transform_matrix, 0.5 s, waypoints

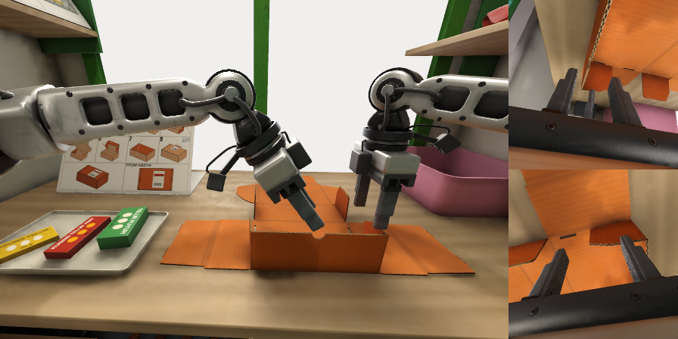R 476 -172 87, -2 0 -100, -100 -7 2, 66. L 411 -50 116, 5 -58 -81, 100 7 1, 40. Base. Head 6 21. Camera 131 10 292, 93 10 -36, 10 -99 0
right matrix: 0.067 -0.998 -0.020 0.476 -0.998 -0.067 -0.002 -0.172 0.001 0.021 -1.000 0.087; gripper: 0.066
left matrix: -0.055 0.997 0.049 0.411 0.809 0.074 -0.583 -0.050 -0.585 0.007 -0.811 0.116; gripper: 0.040
base: 0.000 0.000 0.000
head: 0.104 0.366

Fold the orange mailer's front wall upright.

right matrix: 0.066 -0.998 0.001 0.479 -0.998 -0.066 0.003 -0.172 -0.003 -0.001 -1.000 0.077; gripper: 0.064
left matrix: -0.056 0.997 0.046 0.403 0.809 0.073 -0.583 -0.063 -0.585 0.005 -0.811 0.113
